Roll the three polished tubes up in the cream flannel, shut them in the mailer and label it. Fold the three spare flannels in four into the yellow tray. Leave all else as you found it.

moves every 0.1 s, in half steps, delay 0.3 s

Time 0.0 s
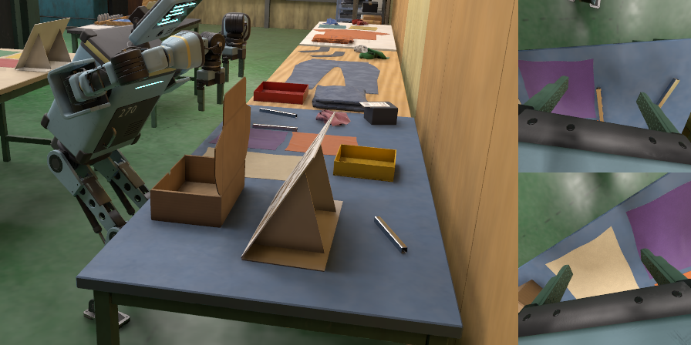C520 R463627759500600501546499589110e404586710 L481620848500600499546501589110e476590921

hold
E490497
E466489
E433478
E401467
E379460
E373458
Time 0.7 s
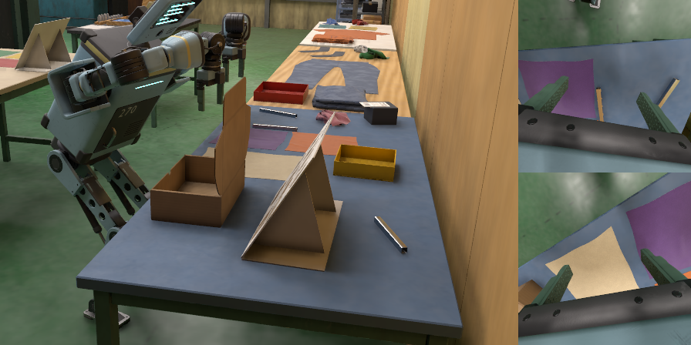C520 R463627759500600501546499589110e404586710 L481620848500600499546501589110e476590921

E383462
E409470
E444482
hold
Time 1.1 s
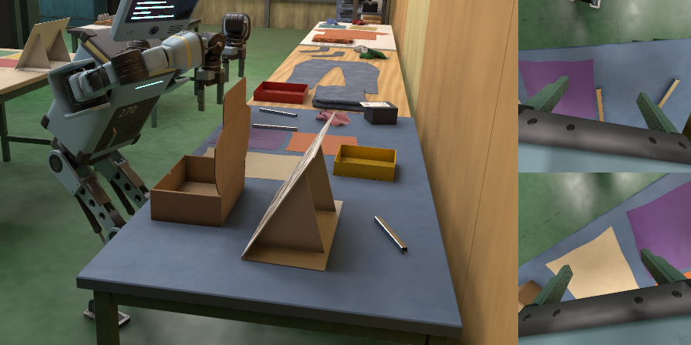C520 R463627758500600501546499589110e404586710 L481620848500600499546501589110e476590921

hold
hold
hold
hold
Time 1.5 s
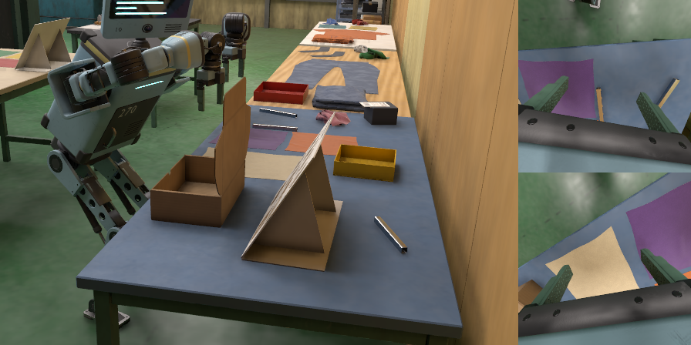C520 R463627758500600501546499589110e404586710 L481620848500600499546501589110e476590921

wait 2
B501503503
B504509510
B507516516
B509521522
B510526527
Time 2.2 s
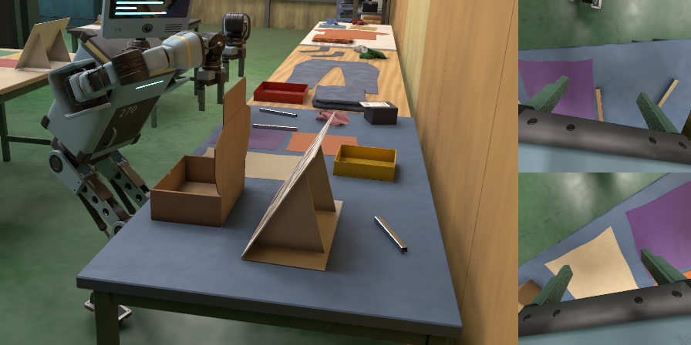C520 R465627760500600501545499589110e407586711 L481620850500600500545500589110e476590923

B511530532
B512533534
B513534536
B514534536
